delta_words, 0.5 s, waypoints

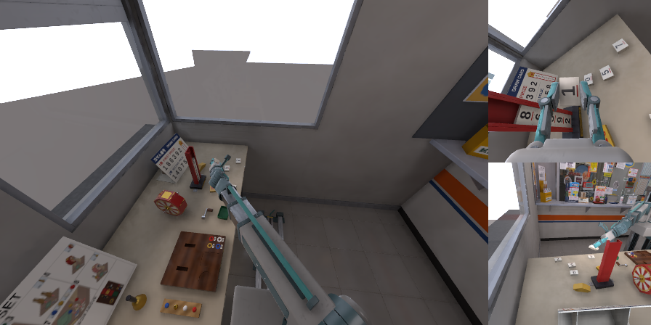R -168 662 713, -21 36 91, 77 63 -7, 35. Camera 1597, 0 68 73, 100 0 0

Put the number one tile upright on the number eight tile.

R left 55 up 111 near 8 tipaway 5 ccw 12 tipleft 36 close 13
